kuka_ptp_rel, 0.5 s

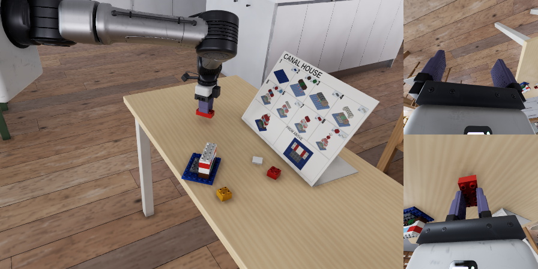R joints 68 87 -102 97 84 -57 -57, 360 -583 64, 1 0 -100, 93 -37 1, 24. L joints 82 41 -74 106 85 -97 -113, 521 177 300, 7 -6 -100, 7 -100 7, 94. Torso joints 382. Base. Camera -675 -606 640, 83 3 -56, 6 -100 5

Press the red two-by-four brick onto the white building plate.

R: PTP_REL {A1 -2.01, A2 11.69, A3 0.73, A4 10.84, A5 -2.10, A6 0.78, A7 19.43}
R: GRIP(0.4)
